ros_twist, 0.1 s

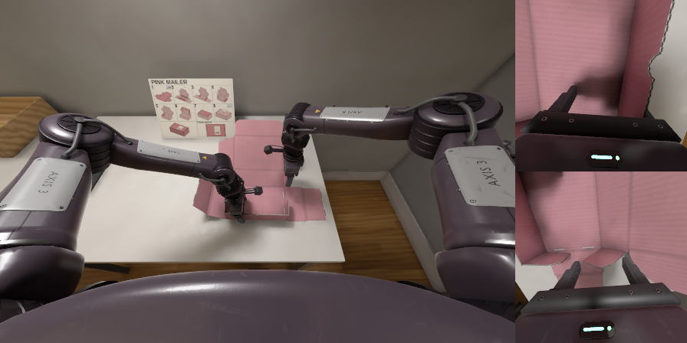R 527 -123 102, 0 -1 -100, 100 -2 0, 78. L 413 61 15, 2 -15 -99, -100 3 -3, 89. Base. Head 0 54. Camera 124 0 689, 58 0 -81, 0 -100 0

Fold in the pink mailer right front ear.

right_twist: {linear: {x: -0.042, y: 0.004, z: -0.027}, angular: {x: 0.00, y: 0.00, z: 0.00}}
right_gripper: {position: 0.078}
left_twist: {linear: {x: 0.000, y: 0.000, z: 0.000}, angular: {x: 0.00, y: 0.00, z: 0.00}}
left_gripper: {position: 0.090}
cmd_vel: {linear: {x: 0.000, y: 0.000}, angular: {z: 0.00}}
head: {pan: 0.00, tilt: 0.00}
